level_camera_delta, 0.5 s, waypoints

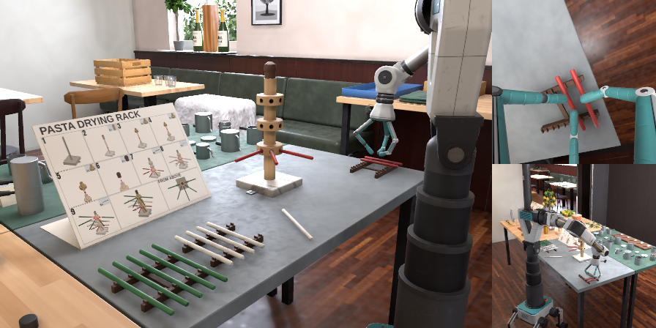R 461 448 1500, -9 99 -10, 99 8 -12, 25, tips 0 -19 167, 16 10 167, -16 9 168. Base. Camera 470, 0 29 96, 100 1 0

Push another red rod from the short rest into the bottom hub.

R509503508500510498500t500499500i501500500m500500500 B500500500
